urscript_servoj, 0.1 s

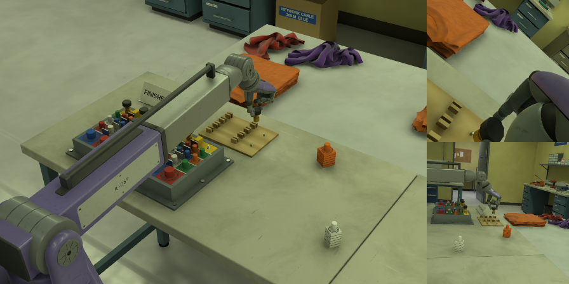R joints -26 92 259 -3 -55 5, 815 377 120, 0 0 -100, 93 37 0, 8, tips 15 27 122, 15 67 123, 7 32 75, -8 28 68, -16 30 59. Torso joints 652. Base. Camera -58 -935 1115, 39 72 -58, 87 -50 -3
servoj([-0.4469, 1.6105, 0.259, -0.0442, -0.9608, 0.0788])
rq_move(234)
set_thumb([0.015, 0.027, 0.122])
set_index([0.015, 0.067, 0.123])
set_middle([0.007, 0.032, 0.075])
set_ring([-0.008, 0.028, 0.068])
set_little([-0.016, 0.030, 0.059])
set_torso([0.652])
set_base([0.000, 0.000, 0.0000])

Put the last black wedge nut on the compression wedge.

servoj([-0.4698, 1.6255, 0.212, -0.0601, -0.9807, 0.1055])
rq_move(255)
set_thumb([0.015, 0.036, 0.119])
set_index([0.016, 0.057, 0.121])
set_middle([0.007, 0.031, 0.072])
set_ring([-0.008, 0.028, 0.065])
set_little([-0.016, 0.031, 0.058])
set_base([0.000, 0.000, -0.0001])
